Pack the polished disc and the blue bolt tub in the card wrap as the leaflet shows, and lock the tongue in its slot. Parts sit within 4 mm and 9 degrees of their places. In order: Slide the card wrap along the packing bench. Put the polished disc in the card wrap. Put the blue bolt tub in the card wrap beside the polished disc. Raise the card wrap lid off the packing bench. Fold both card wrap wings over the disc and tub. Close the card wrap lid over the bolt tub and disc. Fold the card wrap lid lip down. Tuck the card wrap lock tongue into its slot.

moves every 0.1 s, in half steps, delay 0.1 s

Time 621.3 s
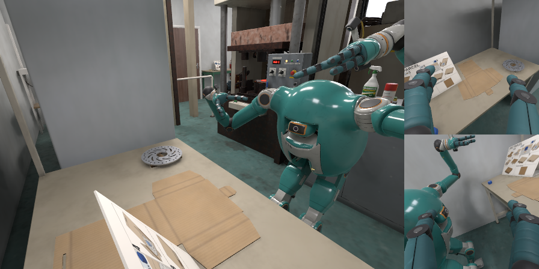C522 R539563491549513414416534458126t500425646i512574647m488574647e545615569 L572517380406532488495522598126t500575645i512426647m488426647e655554348

hold
R500494500e502488511 L502492501e512488501
R502478501499500502500e506464526 L503476502499500502500e529466504
R503460502e510442531 L507458505e541446507
R503448502499500502500e509430529 L507446505499500502500e541432512
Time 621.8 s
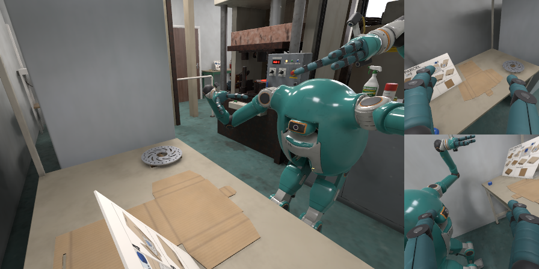C522 R539559491549513414416533458126t500425646i512574647m488574647e546612571 L572513380406532488495522597126t500575645i512426647m488426647e658551348

R502442501e505428523 L505440503499500502500e535430513
R502450501499500502500e507438517 L502448501e528440512
R502458501e511446513 L502456501e525448513
R500464500e512448511 L500464500e525454513
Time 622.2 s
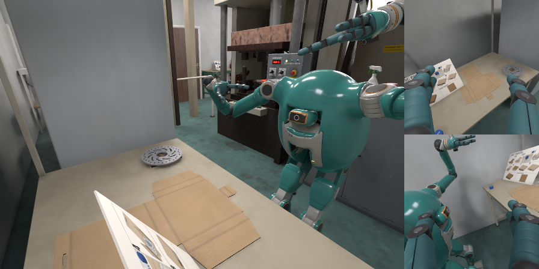C522 R539547492549513414415531457126t500425646i512574647m488574647e547597576 L573500381406531488495523597126t500575645i512426647m488426647e666536351

R498468499501500498500e514450512 L497470498e527456514
R497480498502500497500e517456510 L492484494501500498500e527464514
R495498497e516470509 L490500493502500497500e522480511
R495508497504502498500e508490506 L492512494
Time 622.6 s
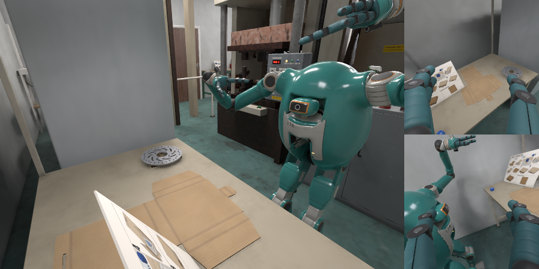C522 R539541491549513414416532457126t500425646i512574647m488574647e550586579 L573494381406531488495522597126t500575645i512426647m488426647e672526354

Re500500503
R500496500500500500500
hold
R502498501 E500501
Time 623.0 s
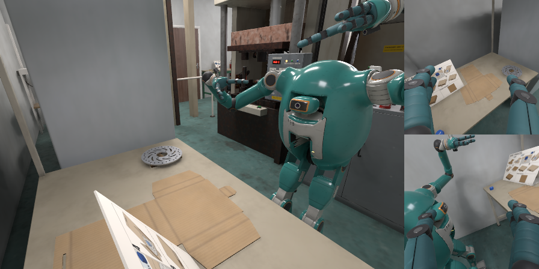C522 R538542491548513414416534458126t500425646i512574647m488574647e551584579 L571496380406532488495521598126t500575645i512426647m488426647e673526354

E500514
E499538
E498561
E498567
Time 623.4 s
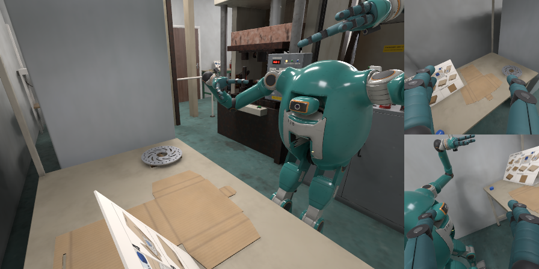C522 R538542491548513414416534458126t500425646i512574647m488574647e551584579 L572496380406532488495522598126t500575645i512426647m488426647e673526354

E498550
L500498500
hold
hold
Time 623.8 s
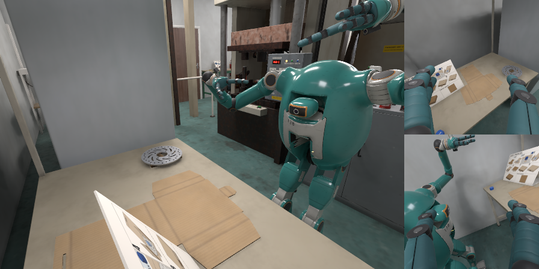C522 R538542491548513414416534458126t500425646i512574647m488574647e551584579 L572496380406532488495522598126t500575645i512426647m488426647e673526354

hold
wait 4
R497500498499502502500
R491504492499504502500
R485506487499506504500
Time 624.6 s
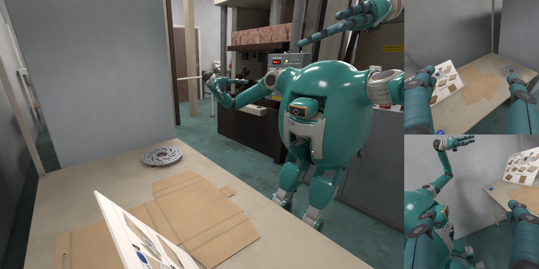C522 R538542491547513413415533459126t500425646i512574647m488574647e551584579 L572496380406532488495522598126t500575645i512426647m488426647e673526354

R480508484499510504500
R473508479498512506500
R468510476499514509500
R463514472499518509500
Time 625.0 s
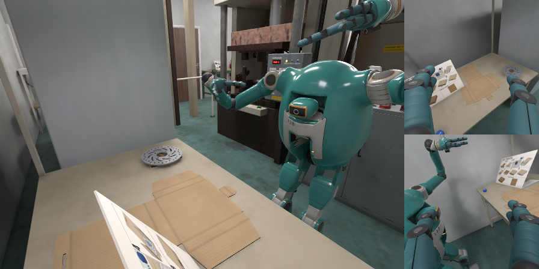C522 R533544486540514410411529465126t500425646i512574647m488574647e550585578 L572496380406532488495522598126t500575645i512426647m488426647e673526354

R457516470498520510500
R452516467498522513500
R446516465499524516500
R442516464497526518500
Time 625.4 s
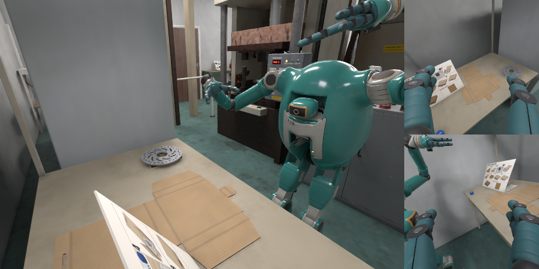C522 R522547479525516404405521479126t500425646i512574647m488574647e549586576 L572496380406532488495522598126t500575645i512426647m488426647e673526354

R440518463498526520500
R436516463497526525500
R432514465496528527500
R432514465497530529500
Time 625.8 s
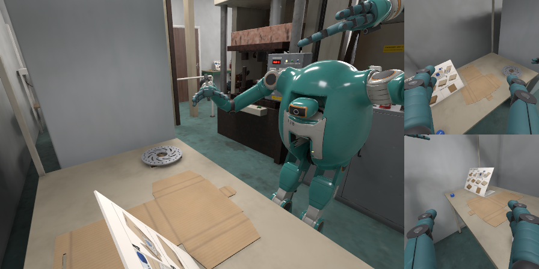C522 R508551471503516401400504498126t500425646i512574647m488574647e548587572 L572496380406532488495522598126t500575645i512426647m488426647e673526354

R434510466499530533500
R434506469499530536500
R436500470499530540500
R440494471500528546500
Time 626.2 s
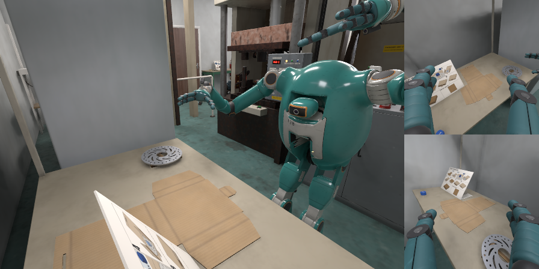C522 R492553464477511403404479520126t500425646i512574647m488574647e546588567 L572496380406532488495522597126t500575645i512426647m488426647e673526354

R447488468499526550500e493508471
R454484468499526553500e492506473
R464476468500524556500e491506472
R477470467500520559500e493506468
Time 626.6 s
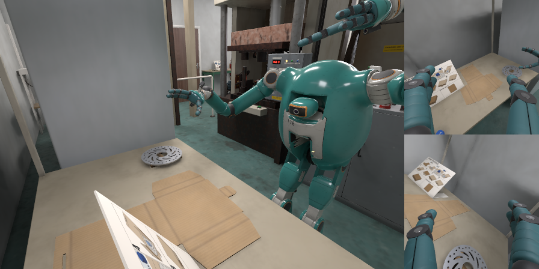C522 R480549457456498410426445537126t500425646i512574647m488574647e544590561 L572496380406532488495522598126t500575645i512426647m488426647e673526354

R490462462503518563500e492506465
R504460459503518566500e491504467
R518460457502514570500e491504467
R528454456505512574500e490500469
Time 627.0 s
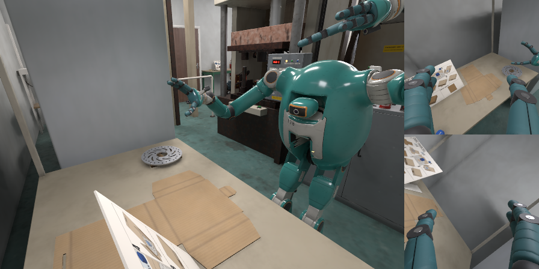C522 R479541448451476416466417544126t500425646i512574647m488574647e542591554 L572496380406532488495522598126t500575645i512426647m488426647e673526354

R538456456508512579500e488494472
R546460454512512584500
R551468455515510586500
R556478454517510587500
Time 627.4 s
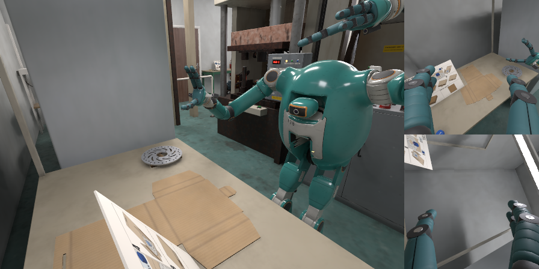C522 R488531438465455418525411538126t500425646i512574647m488574647e539590547 L572496380406532488495522597126t500575645i512426647m488426647e673526354

R565488452519508589500e481478482
R574500447519504591500e480478479
R580512441519498591500e479476474
R587524438518494593500e481476467
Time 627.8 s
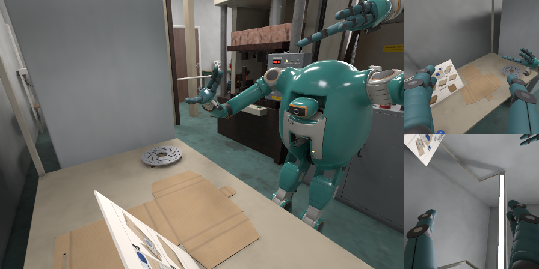C522 R504529427494453412580444524126t500425646i512574647m488574647e535585543 L572496380406532488495522598126t500575645i512426647m488426647e673526354

R593536436518488593500e482474463
R595552437519484591500e482474456
R591566439519482589500e483474454
R584576446519480589500e484472453
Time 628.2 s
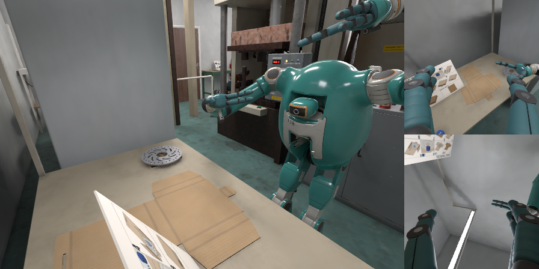C522 R526539413529473408596506529126t500425646i512574647m488574647e531580534 L572496380406532488495522598126t500575645i512426647m488426647e673526354

R570584456523478586500e487470452
R552594463524476585500e490468452
R534598472526476582500e490468454
R518596481527478577500e491468457
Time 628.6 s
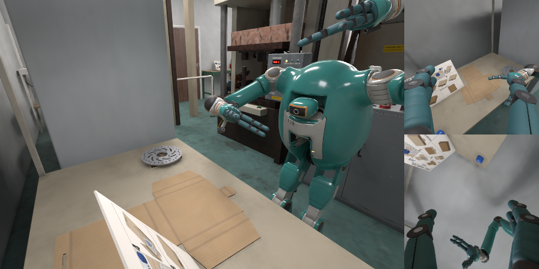C522 R540560403549515414568556548126t500425646i512574647m488574647e529575523 L572495380406532488495522597126t500575645i512426647m488426647e673526354

R501592488529480574500e493468458
R485584497530480572500e495468458
R472574502531480568500e497468462
R461564507530482565500e499468463
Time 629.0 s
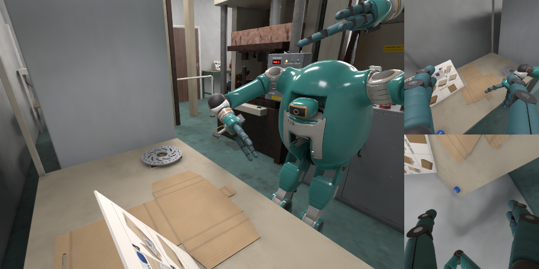C522 R539581401541558430522568570126t500425646i512574647m488574647e527568514 L572496380406532488495522598126t500575645i512426647m488426647e673526354

R453552511531484561500e500470466
R448542515529488557500e500472468
R444530517529490552500e502474472
R443516519529492549500e502472472
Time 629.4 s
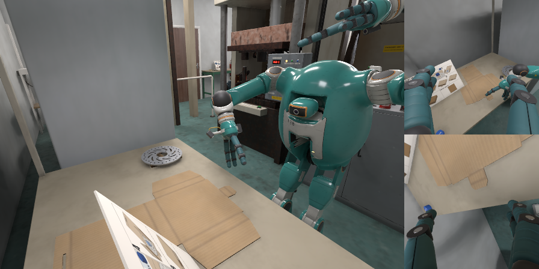C522 R528593405515585450485552584126t500425646i512574647m488574647e527562507 L572496380406532488495522598126t500575645i512426647m488426647e673526354

R445508520527492545500e503476475
R447502519526494540500e503478478
R450494519524498536500e503478478
R456490518522498532500e504482481
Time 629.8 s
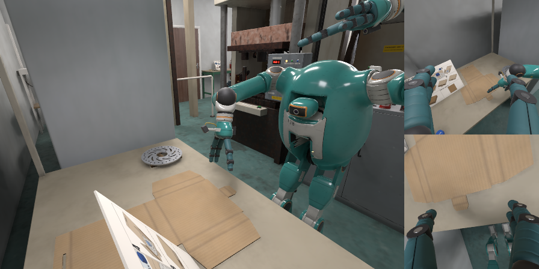C522 R515595409488594468467526591126t500425646i512574647m488574647e528556501 L572496380406532488495522598126t500575645i512426647m488426647e673526354

R461486517519498528500e504484483
R465486515516500526500e505486486
R472484512514500522500e504488488
R478486511512500518500e502490490
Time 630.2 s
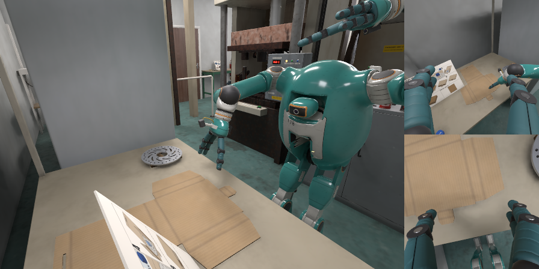C522 R506591413468593481463506593126t500425646i512574647m488574647e529553498 L572495380406532488495522597126t500575645i512426647m488426647e673526354

R483490507510500514500e501492491
R487490505506502509500e502492494
R492494504504502505500e501496496
hold
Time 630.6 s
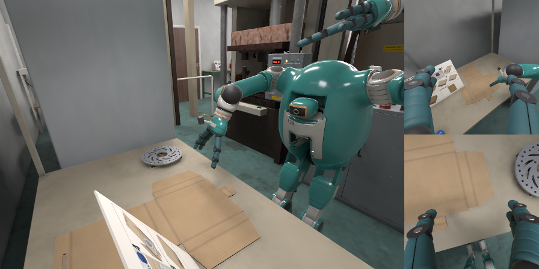C522 R502589415460591487464497593126t500425646i512574647m488574647e529551496 L572496380406532488495522598126t500575645i512426647m488426647e673526354

hold
hold
hold
L488540486508494491500t500497500i500503500m500503500
L477582474517488483500t500489500i500511500m500511500
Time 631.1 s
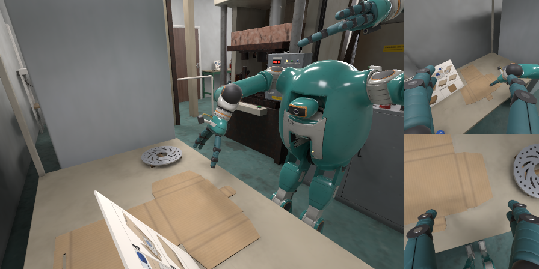C522 R502589415459590488464496593126t500425646i512574647m488574647e529551495 L571496380406533488494521598126t500575645i512426647m488426647e673526354

L475600470519486479500t500488500i500512500m500512500
L478598475519486479500t500490500i500511500m500511500
L483600479519486479500t500493500i500511500m500511500
L488600482518486481500t500494500i500511500m500511500
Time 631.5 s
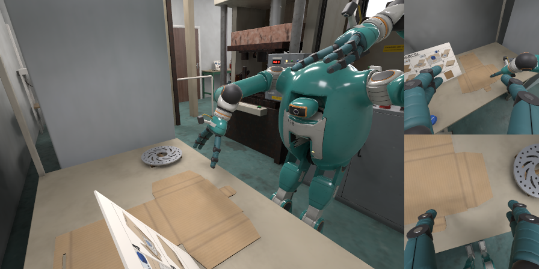C522 R502589415459591488464496593126t500425646i512574647m488574647e529551496 L567516374413547485488509599106t500563646i512439647m488439647e671531354

L491600484518484481500t500494500i500511500m500511500
L495600487516484480500t500494500i500511500m500511500
L500602490516484480500t500493500i500504500m500504500
L503604495516484480500t500492500i500504500m500504500
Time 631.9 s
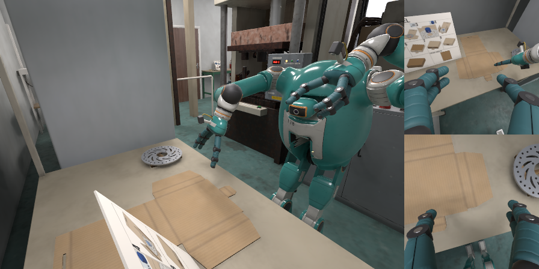C522 R502589415459591488464496593126t500425646i512574647m488574647e529551496 L565538370423562483477499597086t500555646i512452647m488452647e670537353

L508604496515482481500t500492500
L510602500515482481500t500497500i500506500m500506500
L515600503515484479500t500500499i500501500m500501500
L518600505515482479500
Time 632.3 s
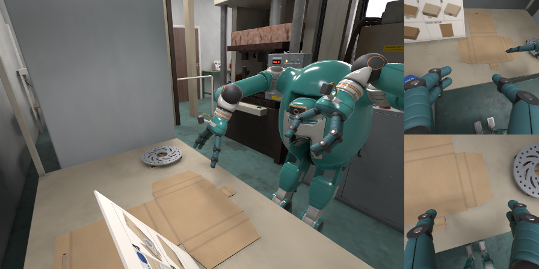C522 R502589415459591488464496593126t500425646i512574647m488574647e529551496 L567562370436574482463491593073t500547646i512456647m488456647e669545354

L520594509514482480500t500490499i500507499m500507499
L522584510511484484500t500497500i500499500m500499500
L514548507507492490500
Li500496500m500496500
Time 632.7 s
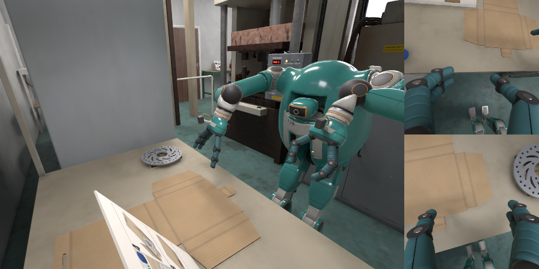C522 R502589415459591488464496593126t500425646i512574647m488574647e529551496 L572584372451585483450488586066t500543645i512459647m488459647e668552355

L500500500
hold
B501500501
B509500506
B523500515
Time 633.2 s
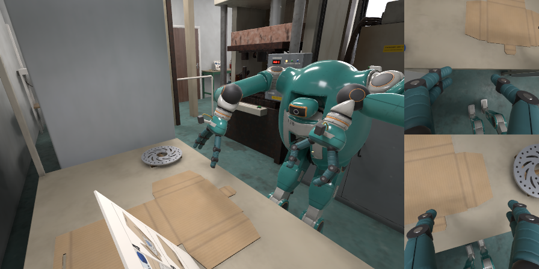C522 R502589415459591487464497593126t500425646i512574647m488574647e529551495 L573585372451586483449488585071t500544645i512456647m488456647e668552355

B538501524
B549501531
B554501534
B551501533
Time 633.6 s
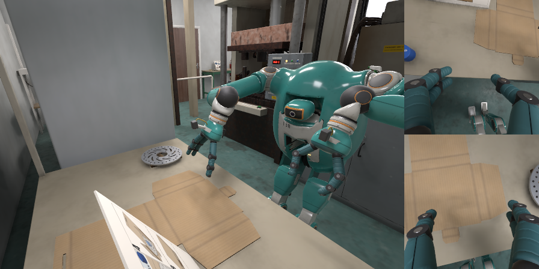C522 R496589397460590485457497590126t500425646i512574647m488574647e517551479 L569585359452586480444488582071t500544645i512456647m488456647e665552348

B543501528
B530501520
B513500509
hold
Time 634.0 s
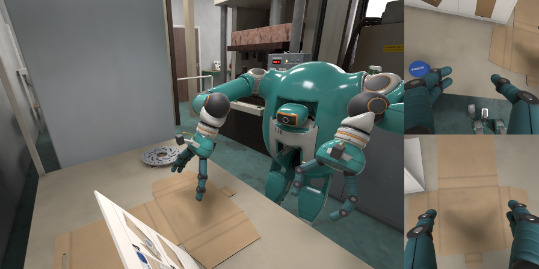C522 R488590372462591482450496586126t500425646i512574647m488574647e503551456 L564585340455586476437488577071t500544645i512456647m488456647e662552339

hold
hold
hold
hold
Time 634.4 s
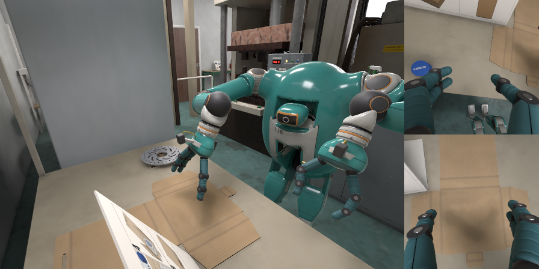C522 R489589373462590481450497586126t500425646i512574647m488574647e503551456 L565584341454586476437488577071t500544645i512456647m488456647e662552339

hold
hold
hold
hold
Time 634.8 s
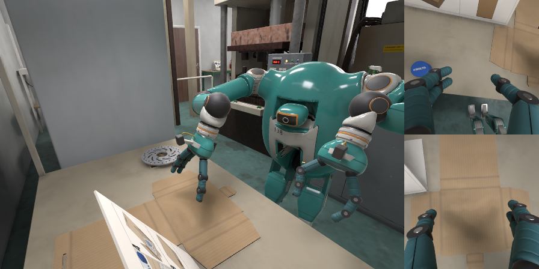C522 R489589373462590481450497586126t500425646i512574647m488574647e503551456 L565585341455586476437488577071t500544645i512456647m488456647e662552339

R500538500
R499574501
R499590504
R499580501500498500500
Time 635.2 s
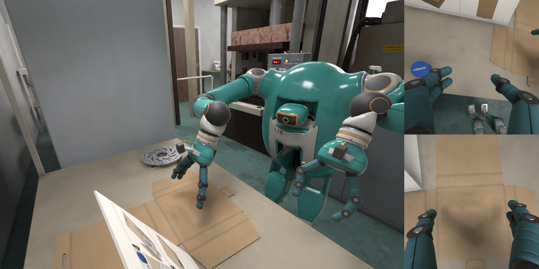C522 R488597373462591482450496586126t500425646i512574647m488574647e503555457 L565585341455586476437488577071t500544645i512456647m488456647e662552338

R500558500
R500534500
R501526501
R503524503
